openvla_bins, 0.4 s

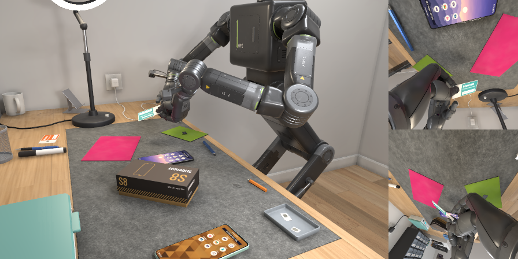R -127 -82 1048, -24 35 -91, 3 93 35, 14, tips 15 26 124, 15 67 125, 7 44 74, -10 40 66, -22 40 59. L -118 -61 1013, -72 -1 70, -32 -89 -33, 0, tips 18 -43 124, 17 -52 125, 6 -45 63, -10 -43 56, -22 -41 51. Camera 377, 1 -95 -32

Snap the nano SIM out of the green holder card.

130 99 155 128 128 128 36 128 128 128 128 128 128 128 128 128 128 128 128 128 128 128 128 128 128 128 128 128 1 127 131 130 127 126 130 128 128 128 128 128 128 128 128 128
